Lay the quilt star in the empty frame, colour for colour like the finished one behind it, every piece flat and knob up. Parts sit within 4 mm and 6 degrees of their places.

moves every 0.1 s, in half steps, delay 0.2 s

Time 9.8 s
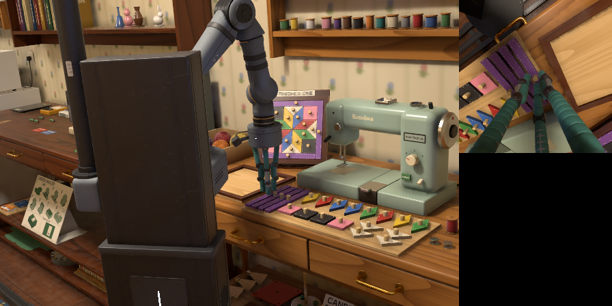C516 R517646646500600500417500556022e504516636

hold
hold
hold
hold
hold
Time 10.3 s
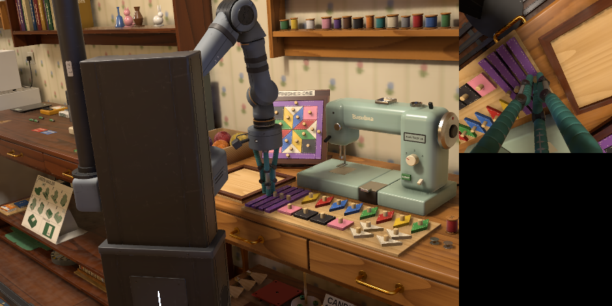C516 R517647646500600500417500556011e504516637

R500486500
R499470504
R494460524500502500500
R488460551
R484474581500504500500
R482492596500504500500
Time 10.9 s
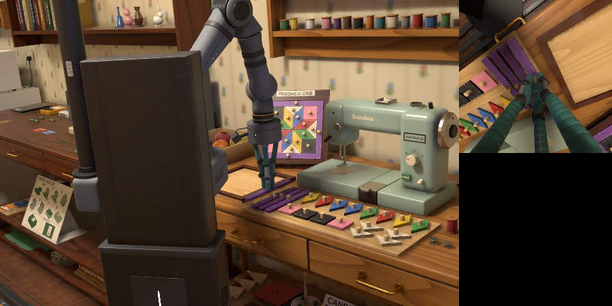C516 R517640650500600500418500557011e497512636

R484508574
R491516537
R497512513
hold
R500502500
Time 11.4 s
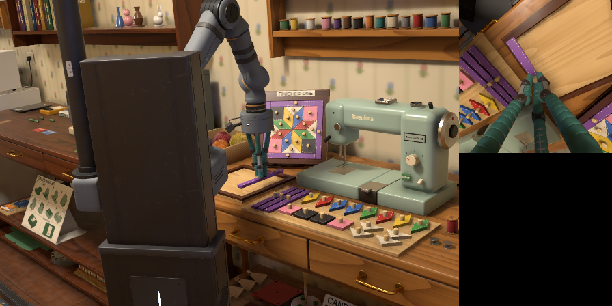C516 R513640667500600499419500558011e493515645

R500502500500502500500
hold
hold
R499512498
R499524496
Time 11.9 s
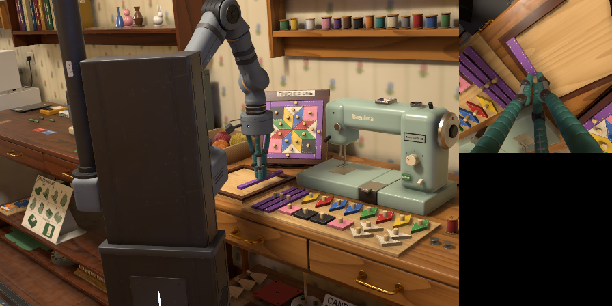C516 R513641667500600500419500559011e493515645

R499526498
R500522500
R500516500
R500512500500500500511
R500508500
